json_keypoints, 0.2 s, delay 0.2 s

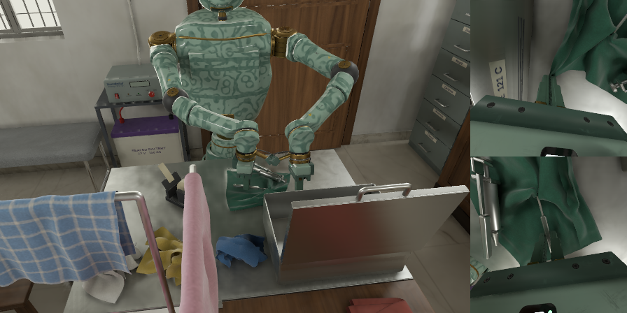R 537 63 27, 0 0 -100, 98 -21 0, 9. L 610 230 32, 34 1 -94, -94 -2 -34, 3. Base. Camera 1381 25 769, -81 0 -59, 3 100 -3
{"right": {"points": [537.0, 63.3, 147.2, 523.1, 66.1, 27.2, 551.3, 60.2, 27.2]}, "left": {"points": [569.4, 229.2, 144.8, 599.7, 230.2, 28.2, 620.9, 230.6, 35.9]}, "base": [0.0, 0.0, 0.000]}

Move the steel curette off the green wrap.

{"right": {"points": [535.6, 52.5, 148.9, 525.7, 54.1, 28.9, 545.3, 50.0, 28.9]}, "left": {"points": [569.6, 229.4, 144.9, 599.9, 230.8, 28.2, 621.6, 231.2, 36.1]}}
